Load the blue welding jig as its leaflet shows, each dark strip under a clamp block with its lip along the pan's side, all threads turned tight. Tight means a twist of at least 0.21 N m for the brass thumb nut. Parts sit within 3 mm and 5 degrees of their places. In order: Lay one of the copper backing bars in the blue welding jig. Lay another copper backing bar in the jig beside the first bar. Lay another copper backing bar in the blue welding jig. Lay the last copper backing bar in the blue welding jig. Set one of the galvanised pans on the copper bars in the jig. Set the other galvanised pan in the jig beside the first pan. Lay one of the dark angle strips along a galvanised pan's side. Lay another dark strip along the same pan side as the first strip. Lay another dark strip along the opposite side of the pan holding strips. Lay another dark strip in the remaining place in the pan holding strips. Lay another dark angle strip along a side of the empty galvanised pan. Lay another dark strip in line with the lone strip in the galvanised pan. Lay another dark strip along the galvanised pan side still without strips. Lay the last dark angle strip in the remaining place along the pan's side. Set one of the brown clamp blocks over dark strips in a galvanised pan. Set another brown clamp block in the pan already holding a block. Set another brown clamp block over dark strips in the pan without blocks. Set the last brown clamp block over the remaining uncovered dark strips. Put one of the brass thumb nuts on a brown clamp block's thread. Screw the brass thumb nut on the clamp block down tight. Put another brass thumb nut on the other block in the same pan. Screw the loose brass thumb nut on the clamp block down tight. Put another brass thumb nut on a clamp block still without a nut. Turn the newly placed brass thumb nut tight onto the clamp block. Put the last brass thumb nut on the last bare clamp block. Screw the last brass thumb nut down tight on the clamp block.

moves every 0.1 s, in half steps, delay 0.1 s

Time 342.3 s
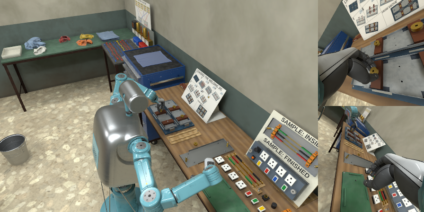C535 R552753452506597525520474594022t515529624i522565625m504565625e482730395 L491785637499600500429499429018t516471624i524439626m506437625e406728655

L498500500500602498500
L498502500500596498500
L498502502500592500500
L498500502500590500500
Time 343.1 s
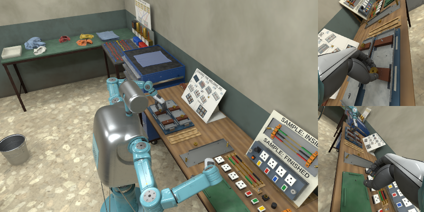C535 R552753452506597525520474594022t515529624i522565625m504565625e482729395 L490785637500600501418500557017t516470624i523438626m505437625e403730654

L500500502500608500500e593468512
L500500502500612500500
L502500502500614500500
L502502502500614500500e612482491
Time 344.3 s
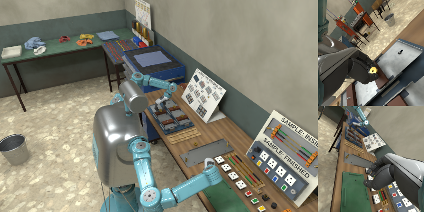C535 R552753452506597525520474595022t515529624i522565625m504565625e482730395 L491785638501600500599499513018t515471624i523439626m506437625e450720649

L500502498500538502500
L500502498500512500500
hold
hold
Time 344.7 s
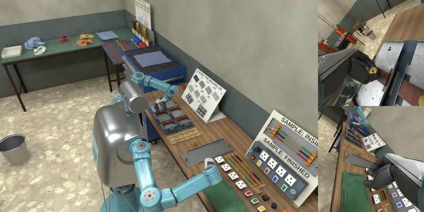C535 R552753452506597525520474595022t515529624i522565625m504565625e482730395 L491785638500600500599500488018t514471624i523439626m506437625e450720648

L500500498500496500500t501481493i499511496m500509496
L500498498500488500500t500497499i500502499m500502499
L500498498500476500500t500501500i500499500m500499500
L500498498500460500500t500501500i499498500m500499500e498498500
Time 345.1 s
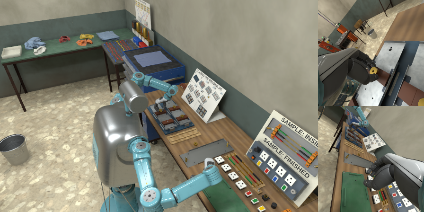C535 R552753452506597525520474595022t515529624i522565625m504565625e482730395 L490784637500600500600500497021t514473624i524438626m506436625e450720648

L500498498500428500500t500501500i499498500m500498500
L500498500500400500500t500502500i499498500m500498500
L500500502500386500500t501505500i499493500m500495500e458510517
L500502502500384500500t501504500i500494500m500497500
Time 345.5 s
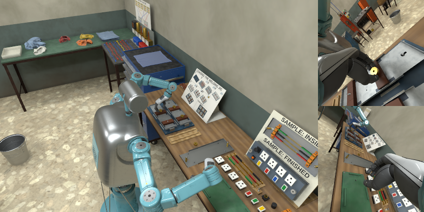C535 R552753452506597525520474594022t515529624i522565625m504565625e482729395 L491784637500600500581500558027t514475624i523433626m506433625e445722651

L500500500500384500500t501501500i501496499m500498500
L498500500498384500500i501500499e417510522
L500500500500386498500
L500500500500386500500
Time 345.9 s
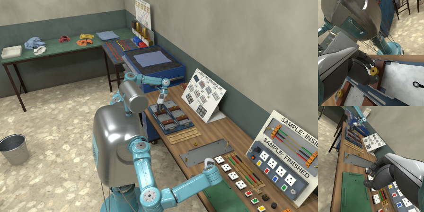C535 R552753452506597525520474594022t515529624i522565625m504565625e482730395 L491785637500600501511499599031t515477624i524430625m506431625e429724655

L498498500500384500500
L498498500500384498500
L500500500500388498500
L500500498500394498500
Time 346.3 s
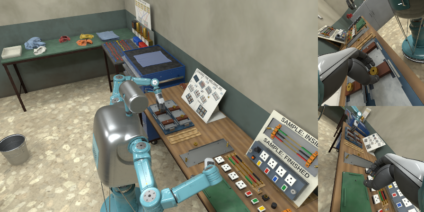C535 R552753452506597525520474594022t515529624i522565625m504565625e482730395 L490784638499600500433499574031t515477624i524430625m506431625e407729655

L500500498500400498500
L500498498500406498500
L500498498500410498500
L500500498500412500500
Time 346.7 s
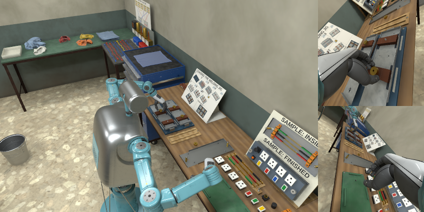C535 R552753452506597525520474594022t515529624i522565625m504565625e482730395 L490784637499600500401499514031t515477624i524430625m506431625e396733652

L500500500500410500500
L502500500500408500500
L502500500500402500500e558478517
L502500502500396500500
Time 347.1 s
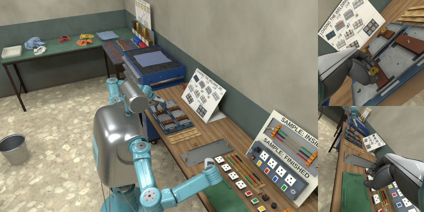C535 R552753452506597525520474595022t515529624i522565625m504565625e482729395 L490785637499600500413499450031t515477624i524430625m506431625e402731654

L502500502500390500500e612460515
L500504500502390500500
L500502502502402502500e615462497
L500502500500426502500
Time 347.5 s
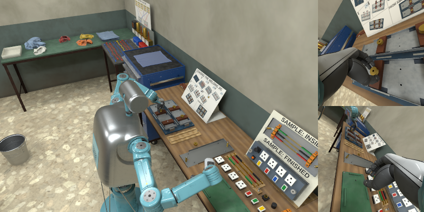C535 R552753452506597525520474595022t515529624i522565625m504565625e482729395 L491785637501600499471500404031t515477624i524430625m506431625e424724655

L500498500502460502500
L500500500500486502500
hold
hold
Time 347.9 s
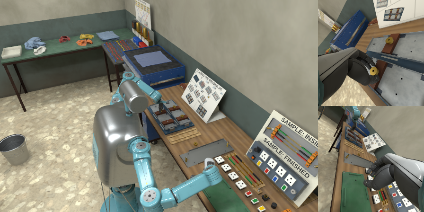C535 R552753452506597525520474595022t515529624i522565625m504565625e482729395 L491785637500600500489500401031t515477624i524430625m506431625e430722654

Lt500499500m500502500
Lt500495500i500504500m500505500
hold
Lt500496500i500504500m500505500
Lt500501500i500504500m500505500
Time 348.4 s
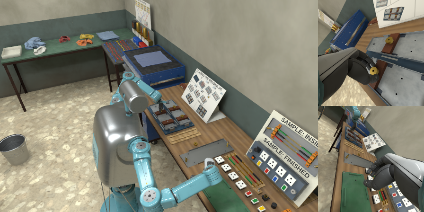C535 R552753452506597525520474594022t515529624i522565625m504565625e482729395 L491785637500600500489500401024t515473624i524434625m506435625e430722654

Li500504500m501500500
Li500504500
Lt500497500i499500500m500503499
Lt501484496i499506498m499509497
Lt502479494i498509497m499512496
L500500498500504500500t502479493i498510497m499512495
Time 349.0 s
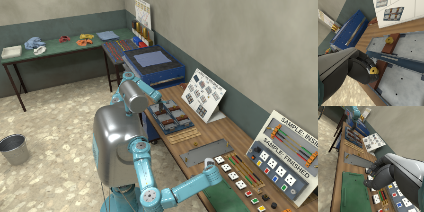C535 R552753452506597525520474594022t515529624i522565625m504565625e482729395 L491785637500600500489500401019t515472624i524437625m506437625e430722654

L500500500500540500500t502478493i498510497
L498500500500586500500m500512495
L498500500500612498500t501477492i499511496m500513494
L498500500500616498500t501474490i499513495m500514493
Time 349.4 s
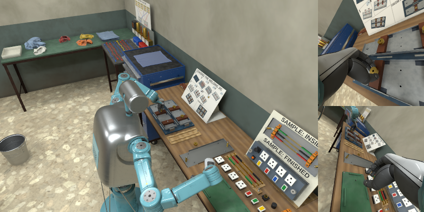C535 R552753452506597525520474594022t515529624i522565625m504565625e482729395 L491785637499600500442499419019t516471624i523437625m506437625e414726655

L498500498500610498500t501470488i498515495m499516493
L500500500500602498500
L500500500500596498500m499517492
L500500500500592498500m499517492
